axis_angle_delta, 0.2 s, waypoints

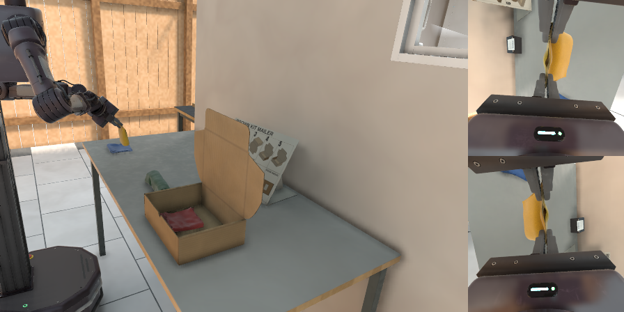R 400 -26 1023, 65 39 -65, 69 5 72, 4. L 396 56 1022, 72 -16 -68, -69 -5 -72, 4. Base. Camera 140 -1624 1461, 46 82 -34, 88 -47 6

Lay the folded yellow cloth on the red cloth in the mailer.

right position: 0.0 0.0 0.0; rotation: 0.80 0.52 0.29 0.1; gripper: 0.0
left position: 0.0 0.0 0.0; rotation: 0.59 0.80 0.09 0.1; gripper: 0.0
base: 0.5 -4.0 0.1
